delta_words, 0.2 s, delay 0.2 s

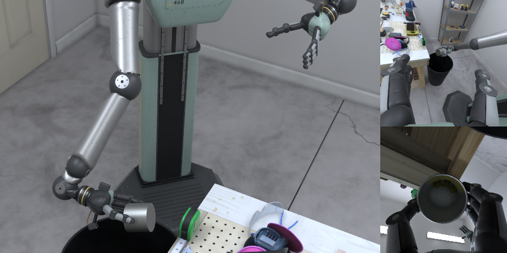R -96 1273 1196, 93 10 -36, 26 50 82, 78, tips 0 -50 145, 23 42 147, 0 46 147, -23 39 147. L 340 866 1519, -73 40 -55, -64 -13 76, 126, tips 0 76 145, 23 -74 147, 0 -74 147, -23 -74 147. Camera 2082, 3 61 79, 100 -5 0

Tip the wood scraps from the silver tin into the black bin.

R down 2 away 1 tipnear 3 cw 8 tipright 13 close 15t500519499i500488499m500490500r500490499 L left 1 tipaway 0
